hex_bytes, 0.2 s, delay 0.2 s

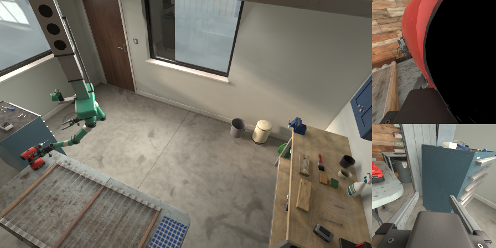R -1439 1696 1615, -87 31 -37, -39 0 92, 80. L -1541 1697 1125, -74 23 -64, -63 11 77, 36. Base. Camera 2569, 2 70 71, 100 -3 0

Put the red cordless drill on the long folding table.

8008008008008008000007C3802815800800800FFE800800800
